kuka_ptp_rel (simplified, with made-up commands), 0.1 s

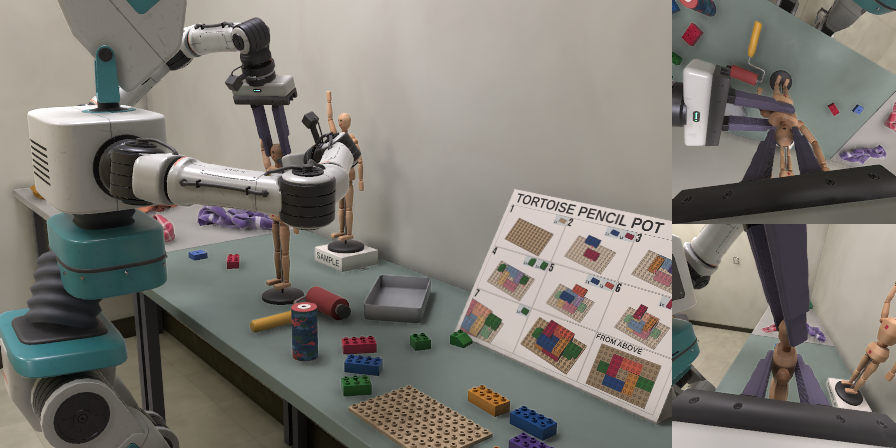R joints 82 56 -79 109 -36 48 -63, 421 -23 279, -6 94 -34, 100 6 0, 37. L joints 131 -1 -95 82 112 -100 -66, 420 -26 344, 29 19 -94, -57 82 -1, 30. Torso joints 298. Base. Camera -297 -1454 576, 50 83 -24, 85 -52 -1

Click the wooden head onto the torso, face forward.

R: GRIP(52.9)
L: PTP_REL {A1 -0.03, A2 0.01, A3 -0.01, A4 0.07, A5 -0.03, A6 0.04, A7 0.05}
L: GRIP(46.2)
